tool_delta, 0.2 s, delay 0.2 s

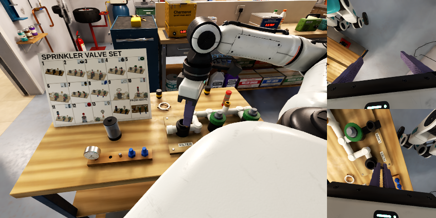R 80 350 335, -1 100 0, -40 0 -92, 8. L -494 147 -244, 0 100 0, -64 0 -77, 128. Base. Head -50 42. Camera 485, 0 67 74, 100 0 0

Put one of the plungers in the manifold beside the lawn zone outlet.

R587461508501501519492 L500500500500500500500 B500500500 E501500
